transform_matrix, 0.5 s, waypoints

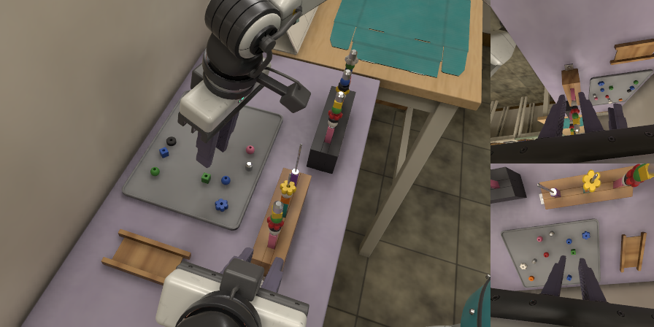R 503 -240 96, 19 -8 -98, 34 94 -1, 28. L 384 -72 111, -5 -70 -71, 100 -6 -1, 28. Base. Camera 355 151 605, 14 -59 -79, -96 -27 3
right matrix: -0.921 0.340 0.189 0.503 0.330 0.940 -0.081 -0.240 -0.205 -0.012 -0.979 0.096; gripper: 0.028
left matrix: 0.042 0.998 -0.049 0.384 0.710 -0.065 -0.702 -0.072 -0.703 -0.005 -0.711 0.111; gripper: 0.028
base: 0.000 0.000 0.000

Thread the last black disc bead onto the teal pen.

right matrix: -0.720 0.666 0.194 0.609 0.643 0.746 -0.175 -0.307 -0.261 -0.001 -0.965 0.048; gripper: 0.038
left matrix: 0.042 0.998 -0.051 0.384 0.709 -0.066 -0.702 -0.072 -0.704 -0.006 -0.710 0.111
